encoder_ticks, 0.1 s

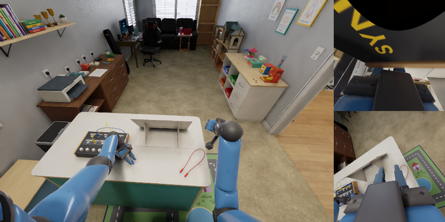R joints -2 14 132 0 -102 22, 554 -201 364, 71 2 -71, -24 -93 -27, 30. L joints 18 38 28 22 -93 39, 510 274 18, -27 -48 -83, 87 -49 0, 30. Torso joints 792. Base. Camera 91 4 887, 74 4 -67, 6 -100 0
2027,2209,3544,2047,893,2300,30,2257,2484,2369,2297,989,2487,30,792,0,0,2048

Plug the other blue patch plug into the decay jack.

2027,2211,3542,2047,893,2300,30,2256,2486,2360,2296,996,2484,1,791,0,0,2048
